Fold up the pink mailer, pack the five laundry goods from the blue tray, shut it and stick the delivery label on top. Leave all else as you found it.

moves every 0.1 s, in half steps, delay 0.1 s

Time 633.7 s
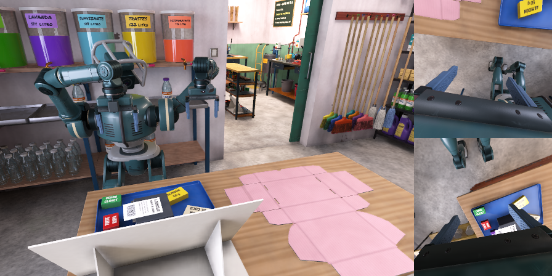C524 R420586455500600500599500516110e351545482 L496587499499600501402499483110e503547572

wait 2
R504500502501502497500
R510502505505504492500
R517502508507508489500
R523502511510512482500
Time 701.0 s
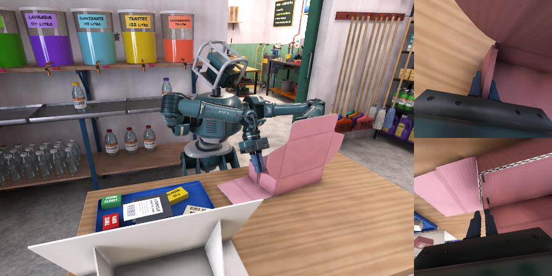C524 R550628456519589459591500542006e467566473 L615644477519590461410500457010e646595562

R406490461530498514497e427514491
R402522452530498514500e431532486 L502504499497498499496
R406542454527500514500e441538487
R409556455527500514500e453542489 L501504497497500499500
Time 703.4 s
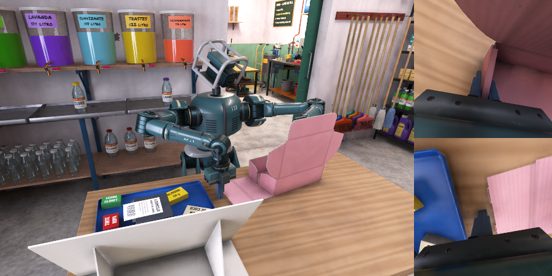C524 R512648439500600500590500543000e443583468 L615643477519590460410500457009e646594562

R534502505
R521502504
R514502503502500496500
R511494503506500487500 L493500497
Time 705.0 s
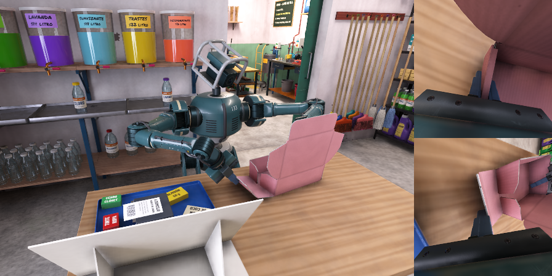C524 R528634445555579527572439533000e434594469 L616644477520590461410501456009e646594562

R519516512
R510534505
R510546505e503512498
R510552505496500505500
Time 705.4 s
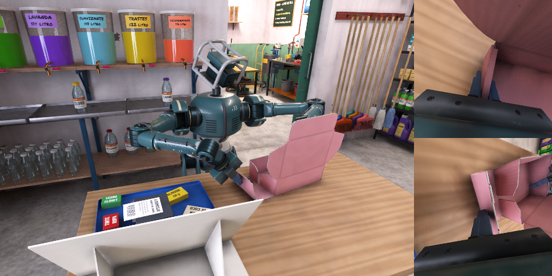C524 R532638446556579527571438533000e436595468 L616644477519590461410501457009e646594562

R510548505495500510500
R511532507
R513512506
R511494507
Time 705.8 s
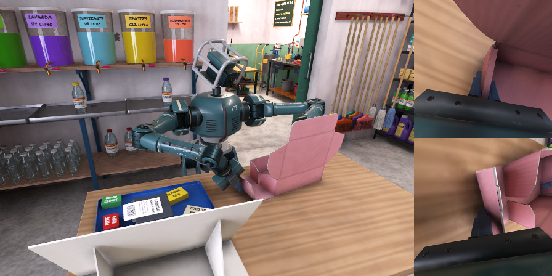C524 R533645447552582525574442534000e438596468 L616644477519590462410501457009e646594562

R511482507
R515468509
R521460511500500500514
R527454514496502498500
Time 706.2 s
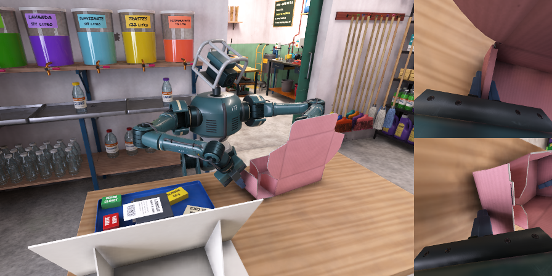C524 R535640448552582524574442534000e439595467 L616644477520590461410501457009e646594562

R533452515490506495525
R539458514483514492500e499466506
R541468510477520489521e500460507
R540478504471522487500
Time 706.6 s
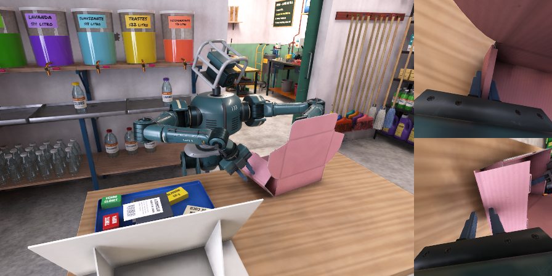C524 R542631451557581513574442534032e440589468 L616644477520590461410500456009e646594562

R537486499471522487520
R537492496473524486500
R538496498474522488513
R542500500483514492500
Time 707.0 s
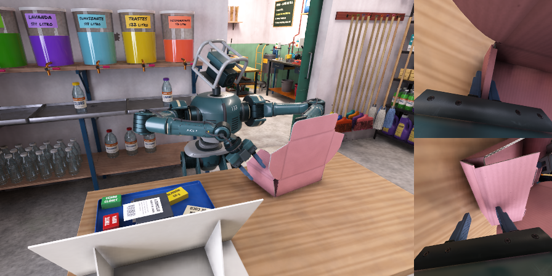C524 R550628451565575487574442534060e440582469 L616644477520590461411501455009e646594562

R547500500492504498500
R547498500492502514500
R546494502487502529500
R539498502484500535500
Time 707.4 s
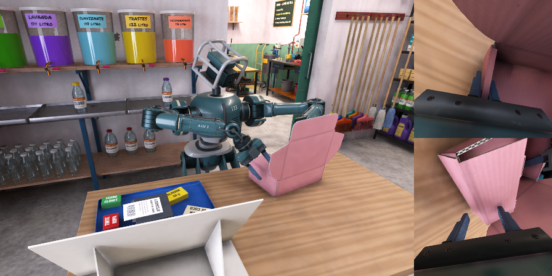C524 R559627451561576478578448536063e449578469 L615644476520590461410501456009e646594562

R524508497482500537500e584462514
R513516494482500537500e577466519
R507520496482500537500
R504524495482500537500
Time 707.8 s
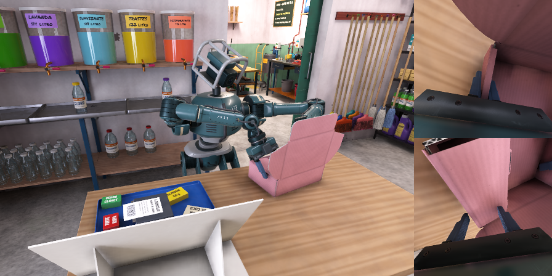C524 R564629450539586468588475541063e467569471 L615644477520590461410501456009e646594562

R501524494483500534500
R501516497490500522500
hold
hold
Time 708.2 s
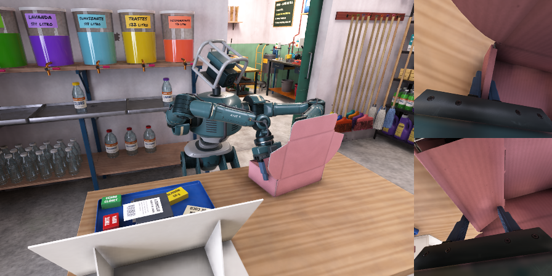C524 R564632450522589461590497543063e479567475 L615644477520590461410501456009e646594562

R498520497495500508495
R494538494492500514483
R490546492494500513500
R484542489498502508481e508510498
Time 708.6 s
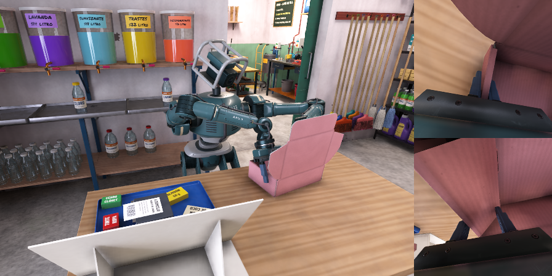C524 R564637449517589457590504543050e482568475 L615644477520590461410501456009e646594561

R477532486e495504496
R477520486499500503486 L499498498
R483508487498500501500
R485506488498502504490 L503498501497500499517
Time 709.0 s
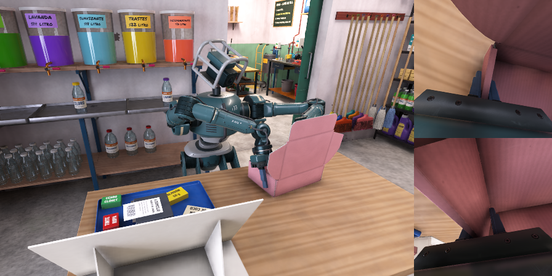C524 R561641447516589458590505543026e481569474 L615644476519590462410501456009e646594561

R492508491498502504490
R497508495 L502492503
R499510498498502504497 L498466508498502501500
R497516499 L498434515498502501500
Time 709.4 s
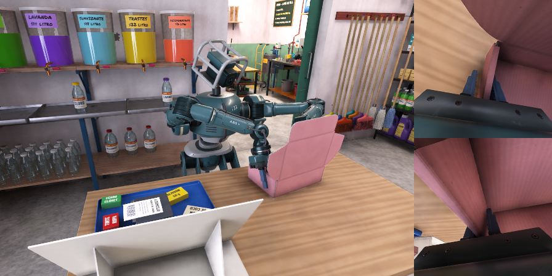C524 R560641446516589457590505543017e480569474 L615642477520590461410501456026e646594562

R497534499 L497416518
R497552499 L497420518497500499500
R497554499500502504497 L497450511
hold
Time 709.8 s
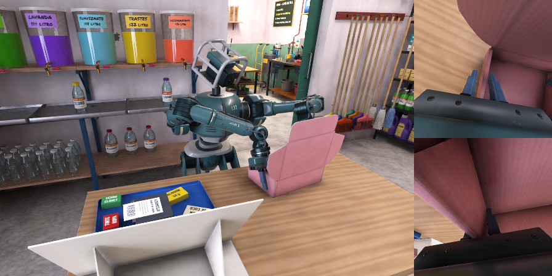C524 R560643446517588457590504543017e480570473 L614626481520589458410500457026e646590565

hold
hold
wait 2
R498538497
L503504493
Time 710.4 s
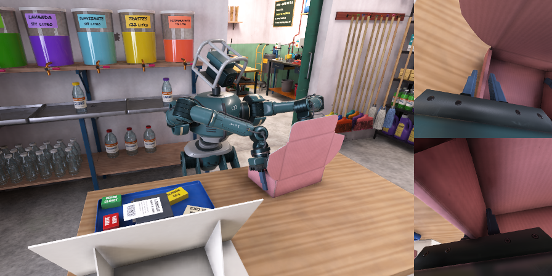C524 R559644446516589458590504543016e480571473 L614625481520589458410500457026e646590565

L505504492
hold
hold
R498538497498500504492
R498536497501500497492
